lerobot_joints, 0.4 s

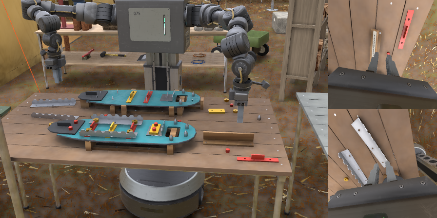R joints 121 74 -128 135 -78 0 -116, 335 -440 132, 0 0 -100, -100 10 0, 19. L joints 99 34 -123 45 -75 25 12, 635 483 131, 0 0 -100, 100 0 0, 22. Torso joints 730. Base. Camera 1910 504 734, -89 -22 -41, -23 97 -3
{"right_j1.pos": 121.1, "right_j2.pos": 74.3, "right_j3.pos": -128.3, "right_j4.pos": 135.2, "right_j5.pos": -78.4, "right_j6.pos": -0.1, "right_j7.pos": -116.4, "right_grip.pos": 17, "left_j1.pos": 99.0, "left_j2.pos": 33.5, "left_j3.pos": -122.7, "left_j4.pos": 44.5, "left_j5.pos": -75.3, "left_j6.pos": 24.9, "left_j7.pos": 12.2, "left_grip.pos": 20, "t1.pos": 729.9, "forward.pos": 0.0, "left.pos": 0.0, "turn_left.pos": 0.0}

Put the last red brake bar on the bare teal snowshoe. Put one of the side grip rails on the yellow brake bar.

{"right_j1.pos": 121.3, "right_j2.pos": 74.7, "right_j3.pos": -128.2, "right_j4.pos": 135.7, "right_j5.pos": -78.7, "right_j6.pos": -0.2, "right_j7.pos": -116.3, "right_grip.pos": 17, "left_j1.pos": 99.5, "left_j2.pos": 34.3, "left_j3.pos": -122.1, "left_j4.pos": 46.2, "left_j5.pos": -75.5, "left_j6.pos": 23.9, "left_j7.pos": 12.9, "left_grip.pos": 20, "t1.pos": 729.8, "forward.pos": 100.6, "left.pos": 4.1, "turn_left.pos": 4.7}
